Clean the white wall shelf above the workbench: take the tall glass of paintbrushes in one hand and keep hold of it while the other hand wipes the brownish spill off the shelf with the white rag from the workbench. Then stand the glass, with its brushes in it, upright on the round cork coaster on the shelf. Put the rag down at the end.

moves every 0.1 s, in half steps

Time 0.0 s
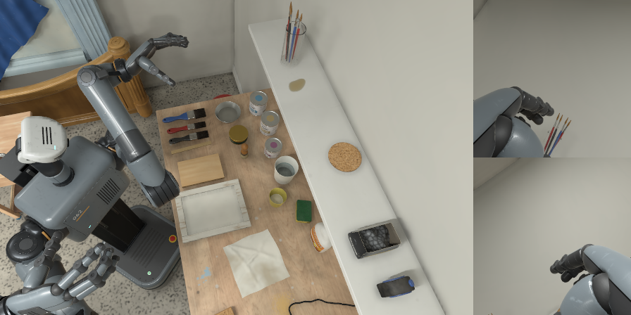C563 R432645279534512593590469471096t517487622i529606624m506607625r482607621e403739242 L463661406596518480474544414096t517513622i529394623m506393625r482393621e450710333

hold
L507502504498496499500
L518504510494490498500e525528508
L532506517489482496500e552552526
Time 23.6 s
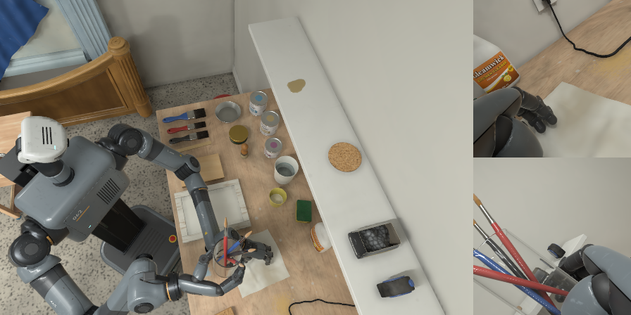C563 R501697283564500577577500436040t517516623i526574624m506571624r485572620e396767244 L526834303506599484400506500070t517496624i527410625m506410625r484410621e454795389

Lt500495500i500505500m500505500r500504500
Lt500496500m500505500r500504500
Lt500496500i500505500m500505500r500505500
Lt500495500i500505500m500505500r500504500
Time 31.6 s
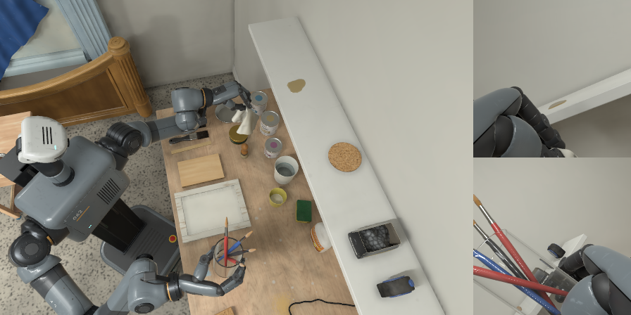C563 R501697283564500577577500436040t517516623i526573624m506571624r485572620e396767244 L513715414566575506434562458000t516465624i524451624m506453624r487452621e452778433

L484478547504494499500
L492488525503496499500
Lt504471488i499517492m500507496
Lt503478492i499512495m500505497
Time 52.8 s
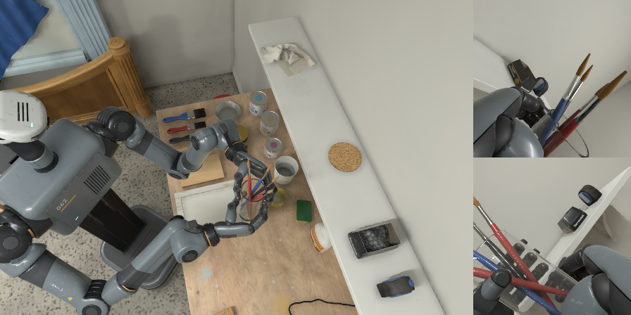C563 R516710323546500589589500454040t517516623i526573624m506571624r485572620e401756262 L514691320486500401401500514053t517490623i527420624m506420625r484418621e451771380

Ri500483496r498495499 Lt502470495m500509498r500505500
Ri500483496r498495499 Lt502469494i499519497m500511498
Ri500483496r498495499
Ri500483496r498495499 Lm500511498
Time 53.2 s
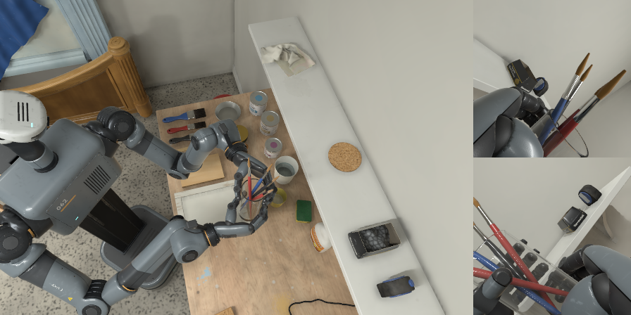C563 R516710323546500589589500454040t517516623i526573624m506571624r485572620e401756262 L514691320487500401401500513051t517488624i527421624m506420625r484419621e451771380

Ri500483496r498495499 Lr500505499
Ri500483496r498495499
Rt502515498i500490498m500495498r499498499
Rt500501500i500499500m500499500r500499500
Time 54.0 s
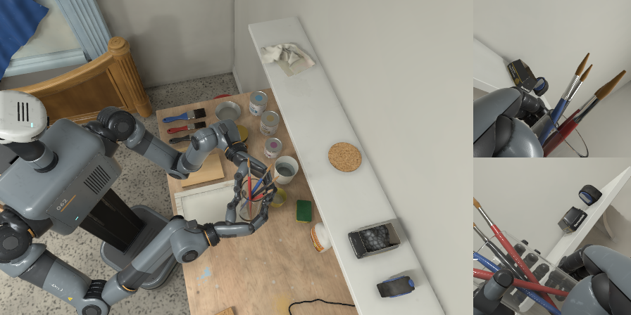C563 R516710323546500589589500454046t516512623i526576624m506573624r485574621e401756262 L514692320487500401401500513051t517489624i526421624m506421625r484419621e450771380

Rt501493500i501509500m500512500r499511500
Rt501487500i501514500m500517500r499515501
Rt500484500i502517500m500519500r498517501
Rt500489501m500515500r499515500
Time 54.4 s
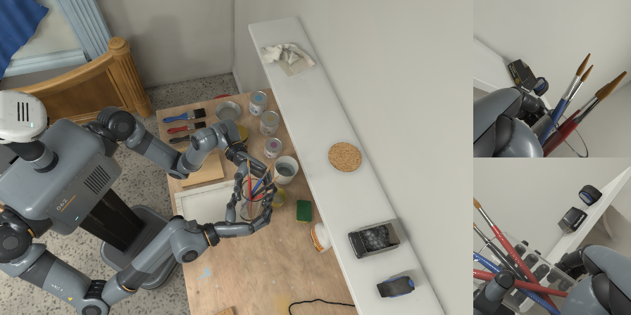C563 R516710323546500589589500454078t517498623i528593625m506592625r483592622e401756262 L514692320487500401401500513051t516489624i526421624m506421625r484419621e450772380

Rt500494500i501509500m500509500
hold
Rr500502500
Rm500501500 Lt504469494
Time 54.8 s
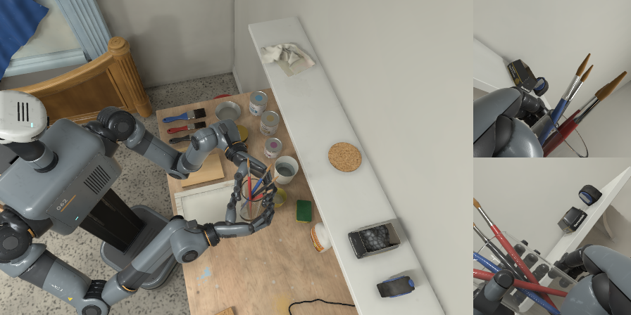C563 R516710323546500589589500454088t517495623i528599625m506598624r483599621e401756262 L514692320487500401401500513051t516489624i526421624m506421625r484419621e450771380

R496500494 L499494510
R490500486 L502488530
R486498474 L510478550500496500500
R480498466 L520468564502488501500e525482513
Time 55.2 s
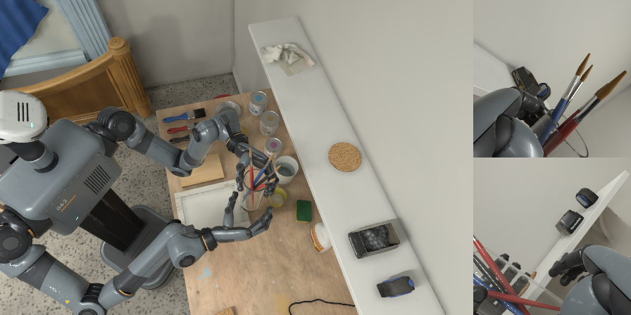C563 R514710319546500589589500454088t517495623i528599625m506599625r483599621e399756260 L516689328489500401401500511051t517489624i526421624m506421625r484419621e452770382

R475498456 L532460560503480499500
R471500443 L543456540501470498500
R469500436497500501500 L548456521500464500500
R468498434494502504500 L549456512500462500500
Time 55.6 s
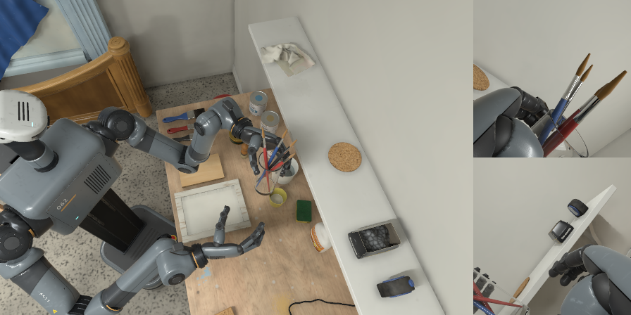C563 R508710307547502588588500453088t517495623i528599625m506599625r483599621e392755251 L527680336511500401401500489051t517489624i526421624m506421625r484419621e459765383

R468496440489506509500e464472445 L549460511500460500500
R473496450485508512500e470466452 L550464515500460500500
R477496462483510513500e479466461 L551470518501460498500
R481496470481510512500 L554476521501460498500
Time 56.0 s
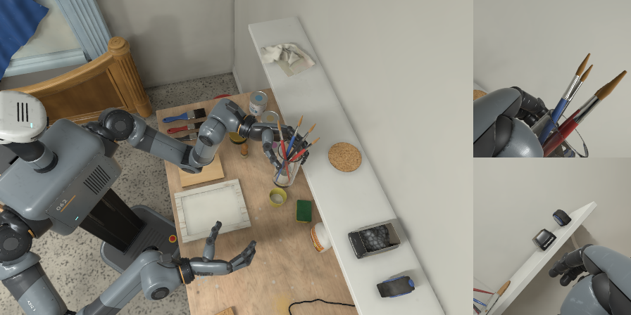C563 R502710297552515584585502447088t517495623i528599625m506599625r483599621e385749241 L539673340539501408408500461051t517489624i526421624m506421625r484419621e464759381

R482496473481510512500 L558482522500460500500
R484496471483510513500 L559486520498460499500
R485496470483510513500 L557494519500462500500
R483494471481510512500 L557498519501462498500
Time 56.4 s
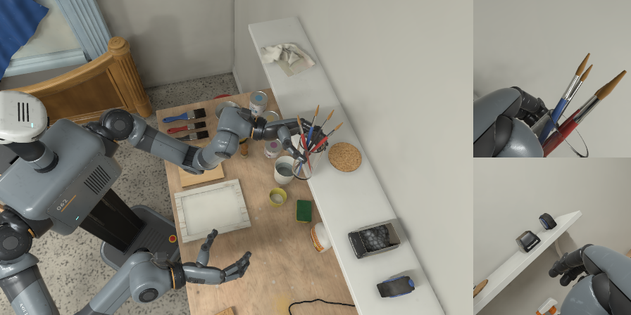C563 R500710291555529578581504442088t517495623i528599625m506599625r483599621e383742236 L551671345560500420420500440051t517489624i526421624m506421625r484419621e467754377

R483494471481510512500 L560500523501460498500
R484496473481510512500 L558502522500460500500
R484496473482510515500 L558502522500462500500
R482496473482510515500 L561502521501462498500
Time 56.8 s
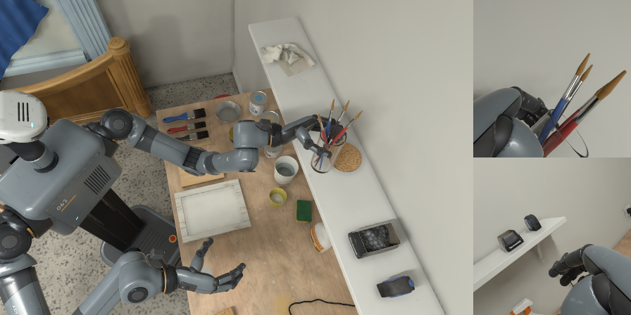C563 R496709284557546568575503434088t517495623i528599625m506599625r483599621e381735232 L567672351582500443443500418051t517489624i526421624m506421625r484419621e469750374

R483496471481510512500e493460485 L561502521501460498500e517464493
R484498471481510512500e491458484 L561502521500460500500
R484496473483508513500e494462487 L560502523500462500500t505469494
R485496476485508512500e498472493 L560500523500464500500
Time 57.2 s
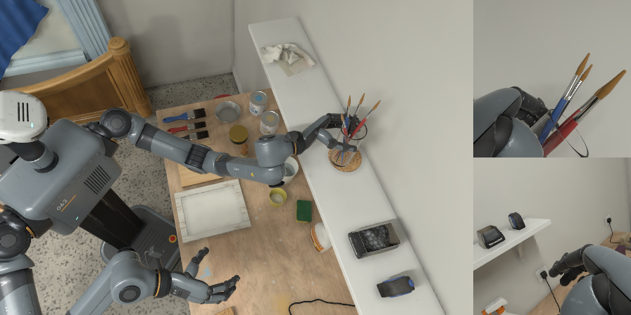C563 R493709278556560557570501429088t517495623i528599625m506599625r483599621e379727229 L581672356595501469469500405051t518489624i526421624m506421625r484419621e473741372

R488496481486508510500 L551500518501468498500
R490498486489506507500 L537500515499476497500
R492500491494502504500 L522500510500486500500
L506496506500494500500
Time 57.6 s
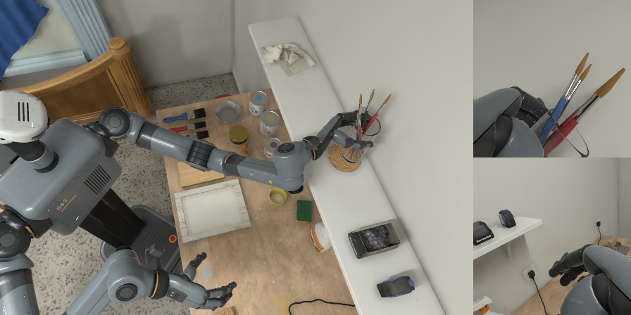C563 R491709275555566551568500427088t517495623i528599625m506599625r483599621e379724228 L589673359599500484484500401051t518489624i526421624m506421625r484420621e476731370

hold
hold
L498498499t502469494r500504500
L498504499501500503500
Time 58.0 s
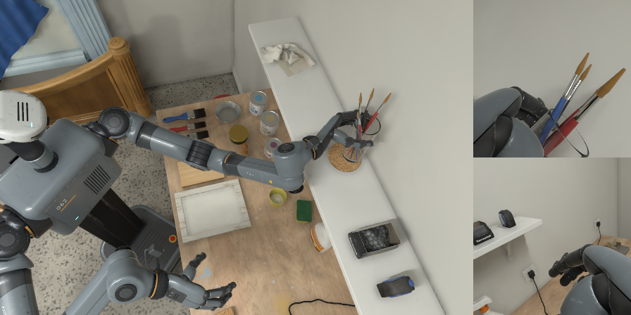C563 R491709275555566551568500427088t517495623i528599625m506599625r483599621e379723228 L589673360599500485485500401051t518489624i526421624m506421625r484419621e476730370

L497512501506500508500
L495518502508500509500
L495520502504500506500
L496520501503500503500
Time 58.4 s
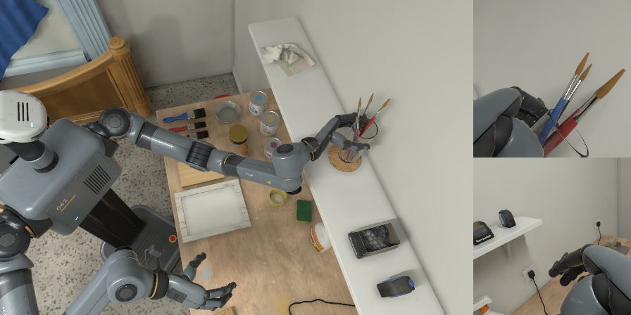C563 R491709275555566551568500427088t517495623i528599625m506599625r483599621e379723228 L588677360599505485484503401051t518489624i526421624m506421625r484419621e475733371

L496520501501500503500
L498516499
hold
hold
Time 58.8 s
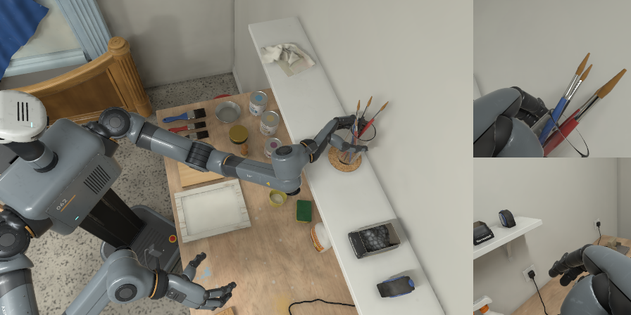C563 R491709275555566551568500427088t517495623i528599625m506599625r483599621e379723228 L588680360599506485484504401051t518489624i526421624m506421625r484419621e475735371

hold
hold
L500504500t501482498i499510499m500506499r500503500
Lt500498500i500501500m500501500r500501500
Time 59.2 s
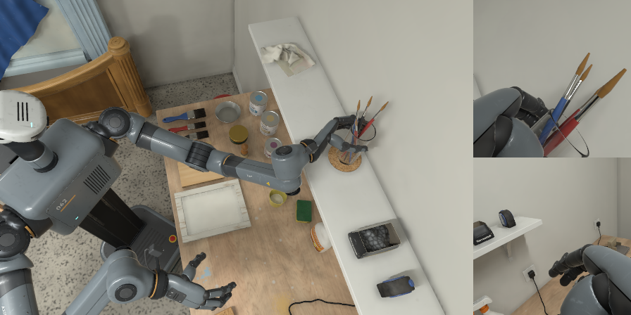C563 R491709275555566551568500427088t517495623i528599625m506599625r483599621e379723228 L588680360599506485484504401052t518489624i527420625m506420625r484419621e475735371

Lt500501500i500499500m500499500r500499500
Lt500501500i500499500m500499500r500498500
Lt500501500i500498500m500498500r500497500
Lt500502500i500498500m500497500r500497500
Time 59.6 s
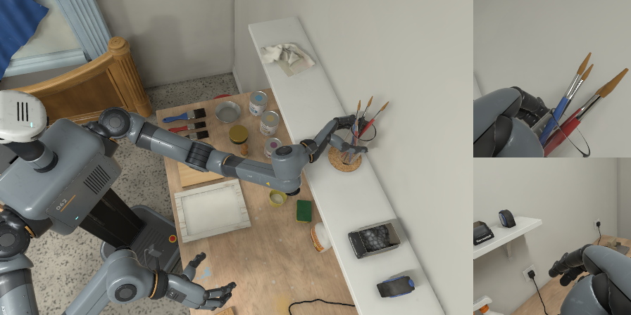C563 R491709275555566551568500427088t517495623i528599625m506599625r483599621e379723228 L588680360599506485484504401057t518492624i527418625m506418625r484417621e475735371

Lt499507500i501492500m500491500r499493500
Lt499511500i501486500m500487500r499488500
Lt499513500i501486500m500485500r499487500
Lt499508500i501491500
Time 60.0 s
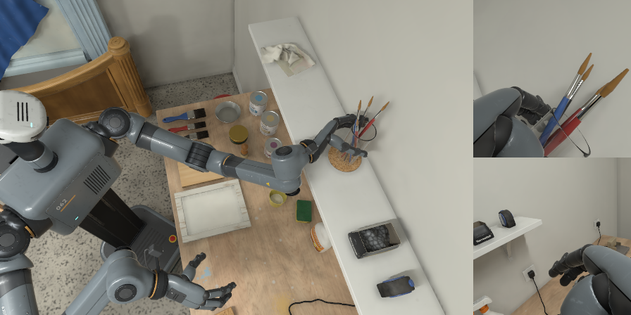C563 R491709275555566551568500427088t517495623i528599625m506599625r483599621e379723228 L588680360599506485484504401081t517502624i528405625m506405625r483405621e475735371

hold
hold
L489498501
L469498504
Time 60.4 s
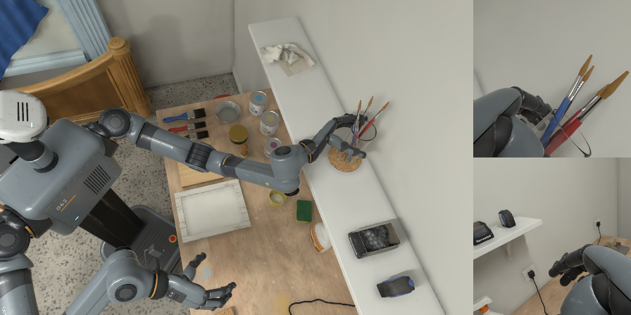C563 R491709275555566551568500427088t517495623i528599625m506599625r483599621e379723228 L587680360599506485484504401088t517506624i528401625m506400625r483402621e475735371

L444496508
L420492513
L402490519
L397492530502498505500
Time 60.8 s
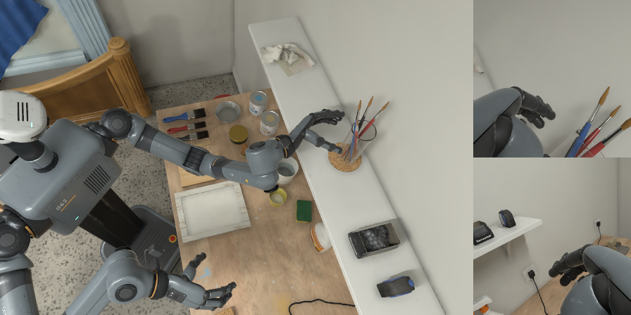C563 R491709275555566551568500427088t517495623i528599625m506599625r483599621e379723228 L569679364599507485484504401088t517506624i528401625m506400625r483402621e470746372

L407492549506498513500e485536518
L429490571510496520500
L445490591514494528500
L453490600517494531500
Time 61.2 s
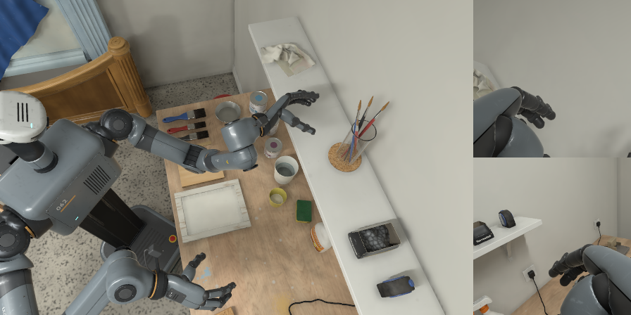C563 R491709275555566551568500427088t517495623i528599625m506599625r483599621e379724228 L554678380596524489486510402088t517506624i528401625m506400625r483402621e469751377

L457492601516494533500
L457492601516494533500e516478539
L459492600517496531500e516476546
L464496600515496530500e515476549
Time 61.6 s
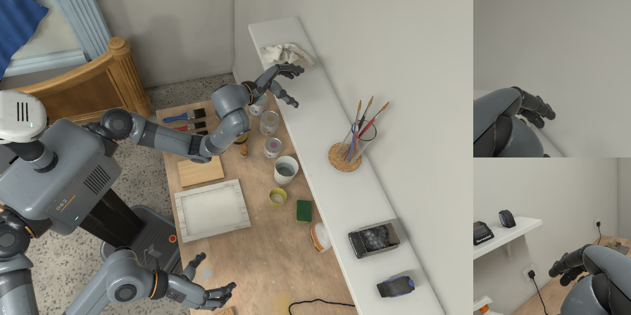C563 R491709275555566551568500427088t517495623i528599625m506599625r483599621e379723228 L546677399590544495486518403088t517506624i528401625m506400625r483402621e472747385

L469500602515498530500
L472502607516500529500
L476504606514500528500
L478506607512500527500
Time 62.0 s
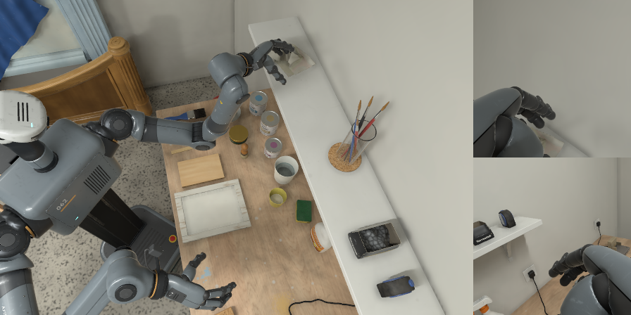C563 R491709275555566551568500427088t517495623i528599625m506599625r483599621e379724228 L540678422579562501481525405088t517506624i528401625m506400625r483402621e474742396

L480508607512502527500
L483510606512502525500
L486510603513502524500
L488510595511504523500
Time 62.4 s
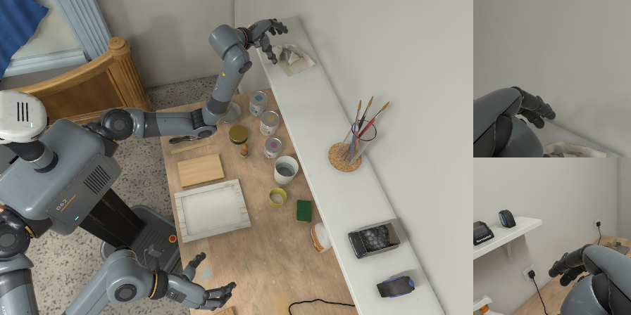C563 R491709275555566551568500427088t517495623i528599625m506599625r483599621e379724228 L536681447564577507473530409088t517506624i528401625m506400625r483402621e474738407

L490510579508502520500e490484547
L491506558506502513500
L494504536504500508500
L497500516503500503500
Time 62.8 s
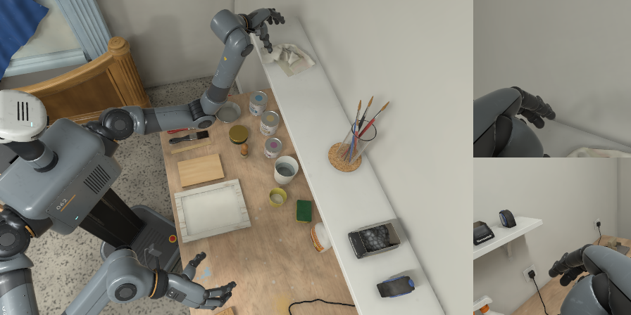C563 R491709275555566551568500427088t517495623i528599625m506599625r483599621e379723228 L534683458557582509469531410088t517506624i528401625m506400625r483402621e473735414

hold
hold
hold
hold
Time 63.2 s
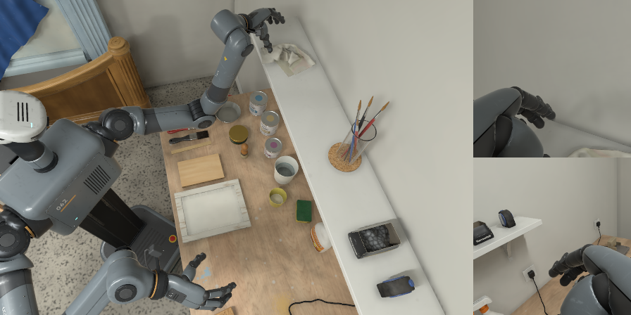C563 R491709275555566551568500427088t517495623i528599625m506599625r483599621e379723228 L535683459557582510469532410088t517506624i528401625m506400625r483402621e472735415

L500500500
L500500500
hold
L500500500
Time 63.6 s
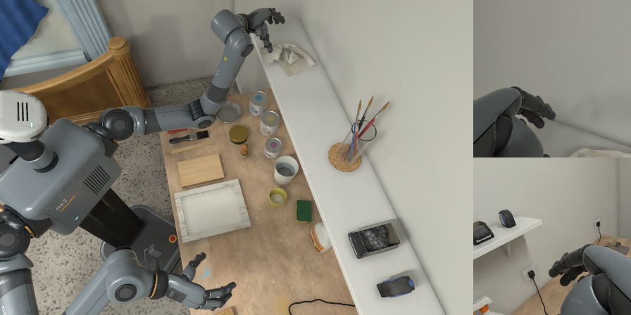C563 R491709275555566551568500427088t517495623i528599625m506599625r483599621e379723228 L535683459557582510469532410088t517506624i528401625m506400625r483402621e472735415

hold
hold
L510512501497500508500t500496500i500505500m500504500r500504500
L524524504495500515500m500509500
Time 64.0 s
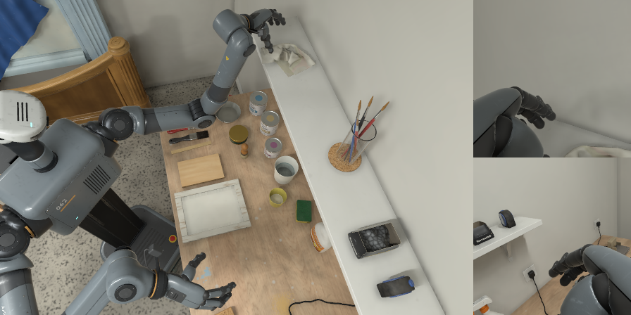C563 R491709275555566551568500427088t517495623i528599625m506599625r483599621e379723228 L536685459553584509468530410083t517503624i528404625m506403625r483404621e473734415

L536536506492502523500i500504500m500504500r500504500
L545546509490502528500t500497500i500504500m500504500r500504500
L552552509489502532500t500497500i500504500m500503500r500504500
L550554509490502530500t500497500
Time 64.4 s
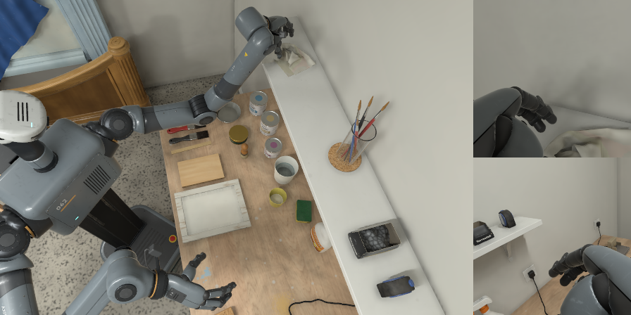C563 R491709275555566551568500427088t517495623i528599625m506599625r483599621e379723228 L546695460534594501462515409074t517499624i528409625m506409625r483408621e474729415

L534552505492502523500t500497500r500502500
L518548502495502513500t500499500i500501500
L506540502t500494500i500505500m500502499
L502534501t500501500i500500499m500500499r500501500
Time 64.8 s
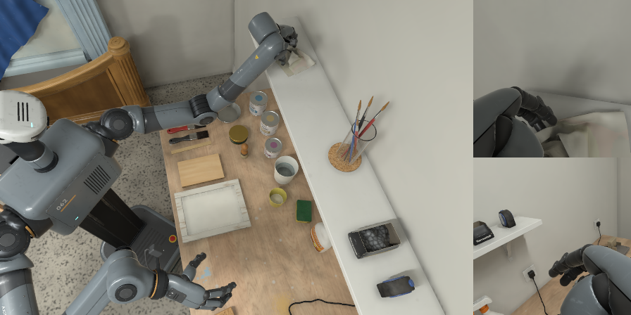C563 R491709275555566551568500427088t517495623i528599625m506599625r483599621e379723228 L549705461525597498460509409067t517495624i527412625m506411624r484410621e475728414

L500520500t500495500i500503500m500502500r501506500
Lt500501499i500498500m500499500r500500499
Lt499502499r500499500
Li500498500
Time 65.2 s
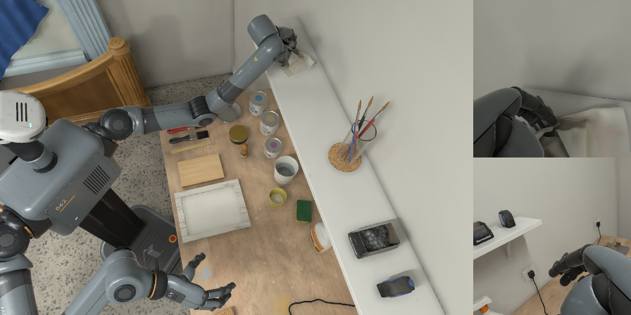C563 R491709275555566551568500427088t517495623i528599625m506599625r483599621e379723228 L549706461526597498460509409068t518495623i527411625m506410624r484411621e474730414

Lt498503500
Lt499494500i500505500m500505500r500505500
hold
Li500505500m500505500r500505500
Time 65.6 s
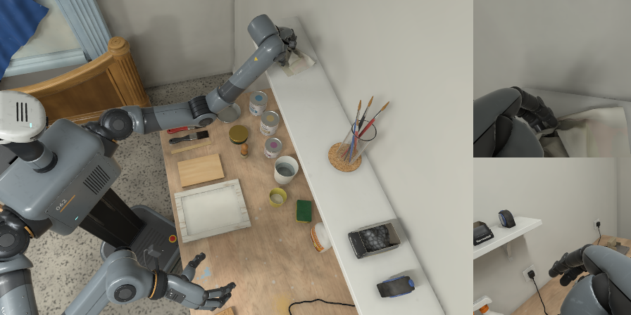C563 R490709274555566551568500427088t517495623i528599625m506599625r483599621e379723228 L549706460526597498460509409062t517493623i527415625m506414624r484415621e474730414

Lt499494500i500505500m500505500r500505500
Lt499494500i500505500m500505500r500505500
Li500505500m500505500r500505500
L501506503t500495500i500505500m500505500r500505500
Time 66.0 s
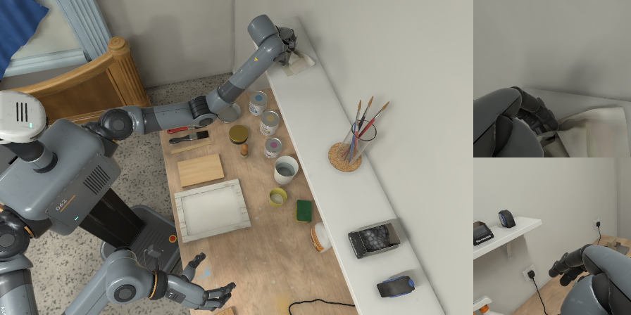C563 R490709275555566551568500427088t517495623i528599625m506599625r483599621e379723228 L549706460526597498460509409053t517489623i527420625m506419624r484419621e474730414

Lt500495500i500505500m500505500r500505500
Lt500495500i500505500m500505500r500505500
Lt499495500i500505500m500505500r500505500
Lt499495500i500505500m500505500r500505500
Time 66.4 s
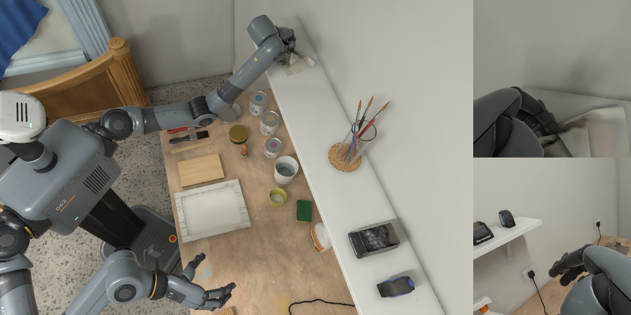C563 R491709275555566551568500427088t517495623i528599625m506599625r483599621e379723228 L549706460526597498460509409043t517486623i526427625m506426624r485426621e474730414

Lt499495500i500505500m500505500r500505500
Li500505500m500505500r500505500
Lt500495500i500505500m500505500r500505500
Lt500495500i500505500m500505500r500505500
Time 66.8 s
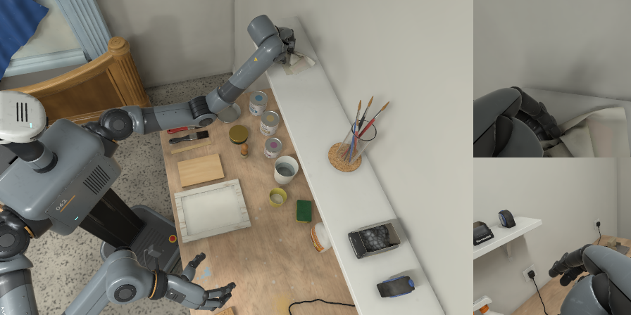C563 R491709275555566551568500427088t517495623i528599625m506599625r483599621e379723228 L549706461526597498460509409033t517482623i525433625m506432625r486432621e474730414

Lt499495500i500505500m500505500r500505500
Lt499495500i500505500m500505500r500505500
Lt499495500i500505500m500505500r500505500
Lt500495500i499505500m500505500r500505500
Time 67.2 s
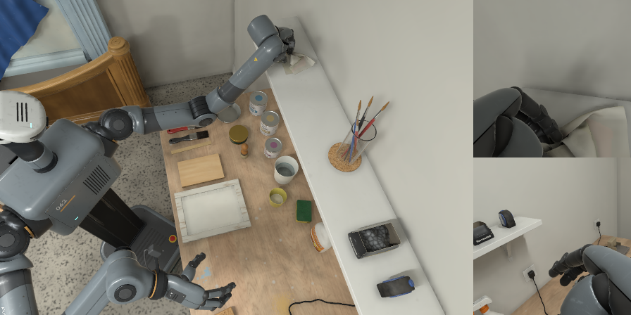C563 R491709275555566551568500427088t517495623i528599625m506599625r483599621e379723228 L549706461526597498460509409023t517478624i525439625m506438625r486438621e474730414

Lt500494500i499506500m500505500r500505500
Lt500494500i499506500m500505500r500505500
Lt500494500i499506500m500505500r501506500
Lt500494500i499506500m500505500r501506500
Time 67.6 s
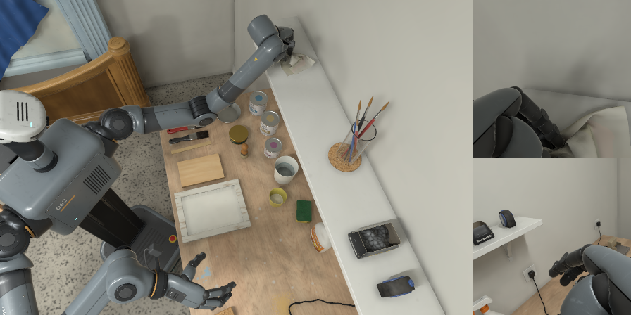C563 R491709275555566551568500427088t517495623i528599625m506599625r483599621e379723228 L549706461526597499460510409010t517471624i524446625m506443625r487444621e474730414

L501506498t500494500i499507499m500506500r501506500
Lt500494500m500506500r501506500
Lt500494500i500504499m500506500r501506499
Lt500494499m500506499
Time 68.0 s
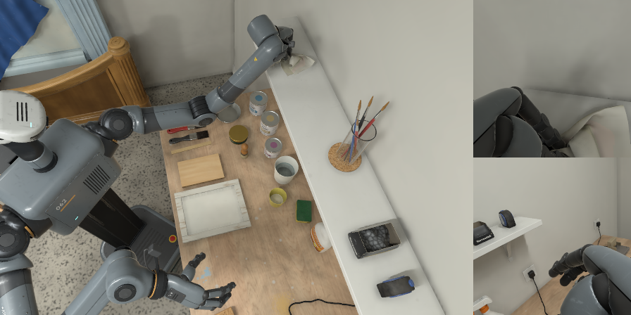C563 R491709275555566551568500427088t517495623i528599625m506599625r483599621e379723228 L549706461526597499460510409000t517466624i524450625m506449625r487451621e474730414

Lt500493499m500502499
Lt500493498i500503499m500502499
Lt502482494i499510496m500505497r500501500
Lt503472489i499516493m500509496
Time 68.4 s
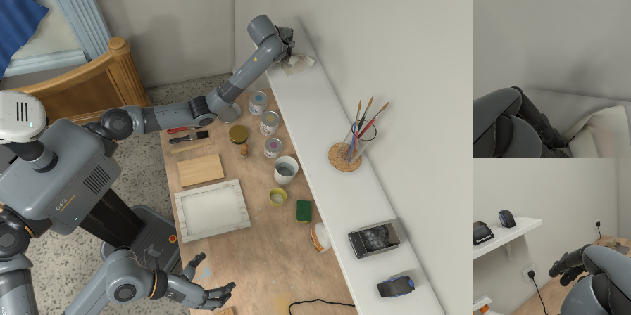C563 R491709275555566551568500427088t517495623i528599625m506599625r483599621e379723228 L549706461526597499460510409000t517465624i524450625m506449625r487452621e474730414

Lt504468486i498519491m500510495
L503506499t504469486
Lm500510495
hold
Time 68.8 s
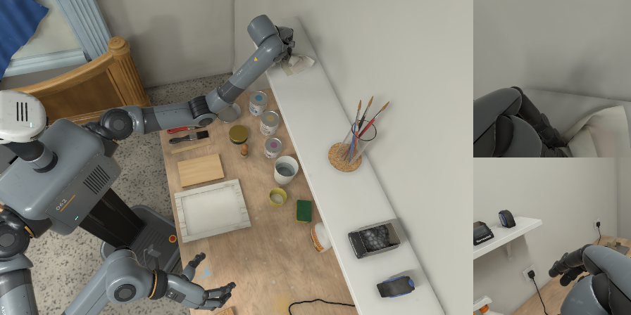C563 R490709275555566551568500427088t517495623i528599625m506599625r483599621e379723228 L549706461526597499460510409000t516463624i524450625m506450625r487452621e474730414

hold
hold
L503486499
L501466498498500499500
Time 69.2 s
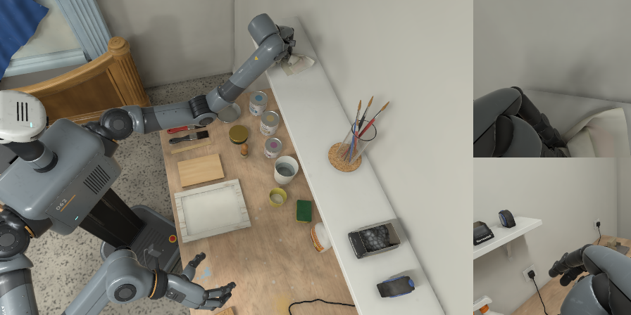C563 R491709275555566551568500427088t517495623i528599625m506599625r483599621e379723228 L549705461526597498459509409000t516463624i524450625m506450625r487452621e474729414

L494442498501498490500
L489428496506498481500
L480418495509498474500
L479418495510500470500
